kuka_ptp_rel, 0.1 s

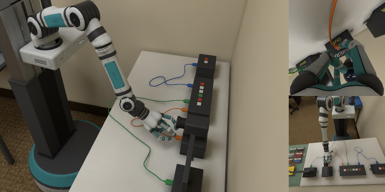R joints 17 61 93 -40 -31 20, 778 -134 62, 79 10 -60, 60 7 80, 49, tips 0 28 100, 22 -7 147, 20 28 147, -20 28 147, -21 -7 147. Torso joints 757. Base. Camera 970 -944 1012, -28 70 -66, 93 37 0

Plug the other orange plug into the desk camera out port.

PTP_REL {A1 0.48, A2 -3.33, A3 3.49, A4 -1.91, A5 1.57, A6 1.29}
